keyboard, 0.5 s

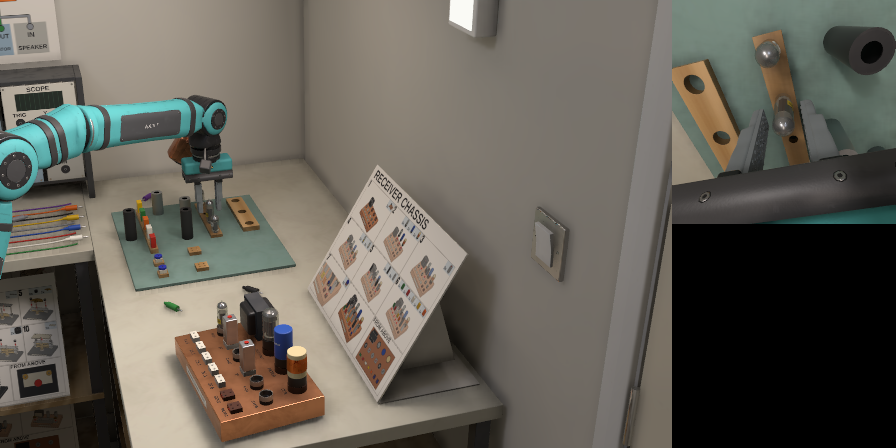R -296 889 2007, 0 100 0, -94 0 -33, 33. Base. Camera 948, 0 42 91, 100 0 0

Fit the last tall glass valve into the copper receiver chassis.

> f1 x17
